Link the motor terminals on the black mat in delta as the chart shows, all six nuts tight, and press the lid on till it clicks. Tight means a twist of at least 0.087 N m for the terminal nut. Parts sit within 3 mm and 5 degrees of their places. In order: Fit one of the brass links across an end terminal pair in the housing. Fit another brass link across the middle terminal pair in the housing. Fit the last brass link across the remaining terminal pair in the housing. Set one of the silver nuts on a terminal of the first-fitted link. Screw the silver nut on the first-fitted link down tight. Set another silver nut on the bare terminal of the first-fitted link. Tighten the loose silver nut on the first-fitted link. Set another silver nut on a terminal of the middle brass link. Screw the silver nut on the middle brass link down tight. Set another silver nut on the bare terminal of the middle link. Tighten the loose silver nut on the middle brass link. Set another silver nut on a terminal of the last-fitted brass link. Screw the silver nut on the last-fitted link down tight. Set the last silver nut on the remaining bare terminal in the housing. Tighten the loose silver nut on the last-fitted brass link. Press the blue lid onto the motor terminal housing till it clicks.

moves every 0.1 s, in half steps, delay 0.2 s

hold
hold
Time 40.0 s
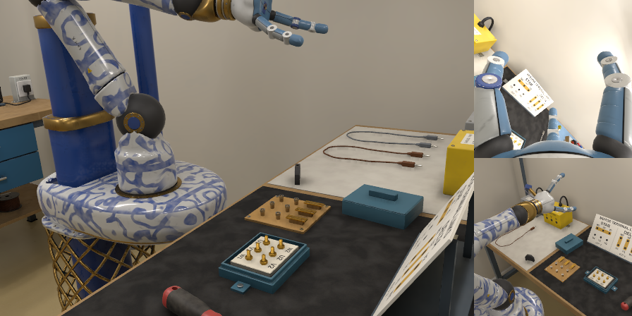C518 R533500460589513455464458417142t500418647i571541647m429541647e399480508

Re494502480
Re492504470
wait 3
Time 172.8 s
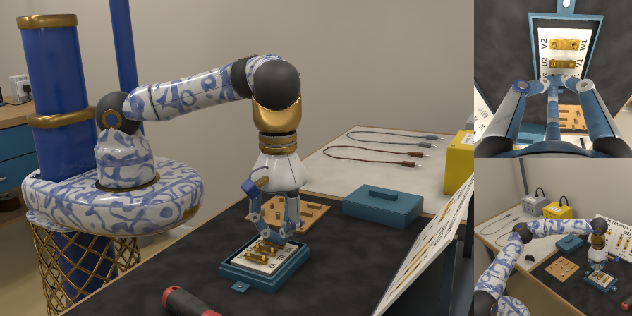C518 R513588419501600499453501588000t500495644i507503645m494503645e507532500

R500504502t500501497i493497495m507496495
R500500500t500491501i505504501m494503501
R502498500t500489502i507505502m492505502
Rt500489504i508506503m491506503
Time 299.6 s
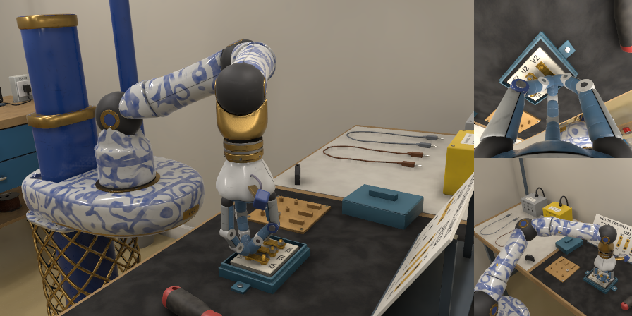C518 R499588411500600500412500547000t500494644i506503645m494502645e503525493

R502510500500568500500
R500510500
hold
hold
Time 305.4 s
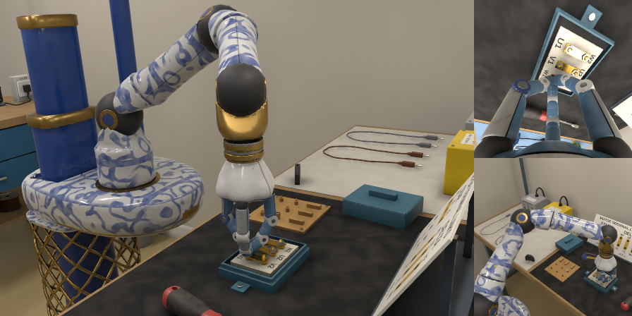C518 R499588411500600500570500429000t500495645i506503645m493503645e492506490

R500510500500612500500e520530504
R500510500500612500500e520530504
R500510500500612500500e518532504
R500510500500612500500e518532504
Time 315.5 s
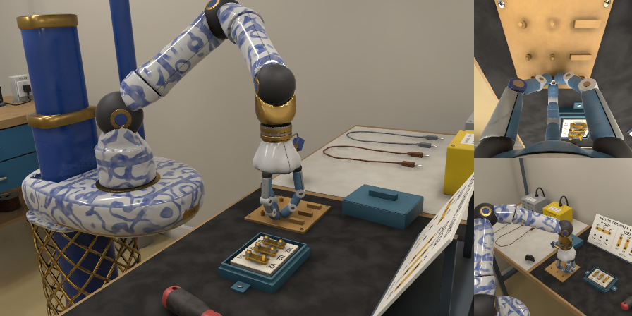C518 R515593456500600500543500410006t500489646i510506646m490506646e492500528

R500488500m504498498
R500478500
R498468498500494500500
R496460488500470500500e484482492
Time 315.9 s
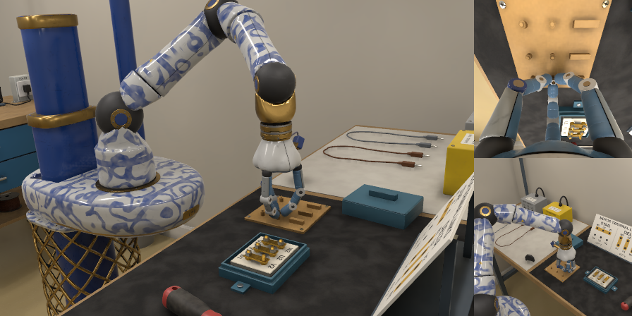C518 R515592456500600500543500410006t500489646i510506646m490506646e491499528

R494458472500442500500e482476476
R491470450500416500500e483474450
R485484430500400500500e485478430
R483496418500392500500e487486420
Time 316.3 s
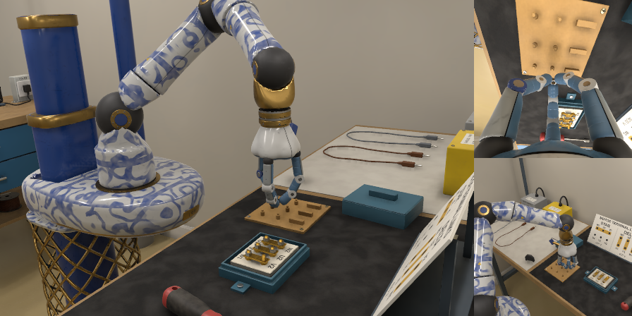C518 R514584452500600500567500426006t500489646i510506646m490506646e487495522

R483498416498392500500e489492418
R485498418498394500500e487496420
R483498416498392500500e487502420
R483500414500392500500e485508420
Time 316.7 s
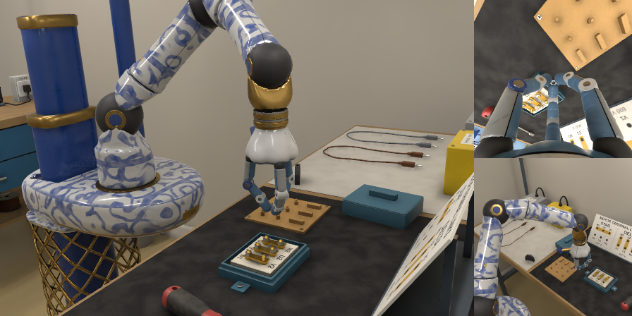C518 R511583435500600500600500493006t500489646i510506646m490506646e485493505

R483500416500392500500e483512422
R483500422498392500500e481512428
R485500426498394500500e481514434
R489506444498410500500e485512448
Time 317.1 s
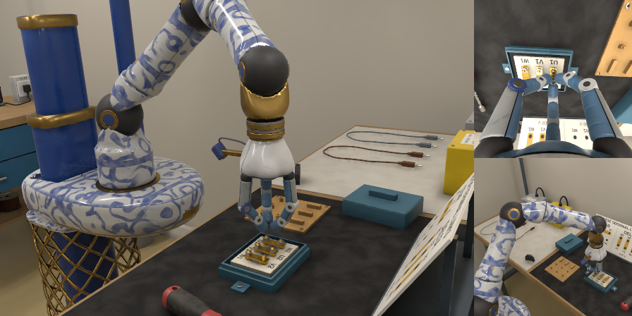C518 R508583420500600501582500557006t500489646i510506646m490506646e482495492

R492514464500428500500e488510464
R496516486500460498500e496506482
R500516496498486500500e500504494
R500508500498498500500e502502502
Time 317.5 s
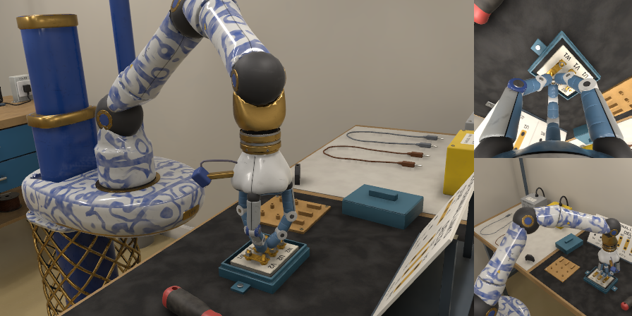C518 R505585407500600501526499597006t500489646i510506646m490506646e479498480

Rt500503499i495498497m504497497
hold
R500500500
hold
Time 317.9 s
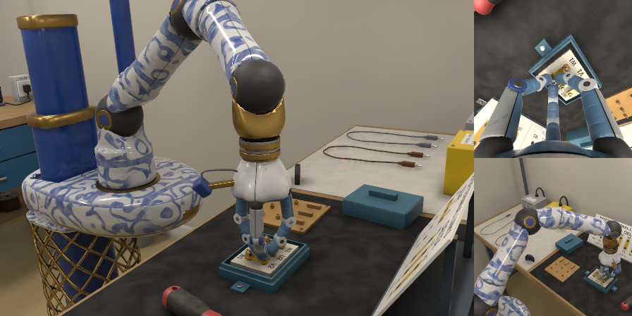C518 R505586407500600500523500597006t500489646i510506646m490506646e479498480

hold
R500500502i496498499m504498498
R500502502
R500506502
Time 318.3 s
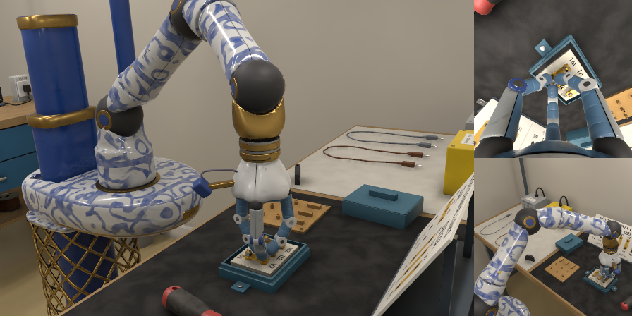C518 R505586407500600500524500597006t500489646i510506645m490505645e479498480

R500508500
R500508500
hold
hold
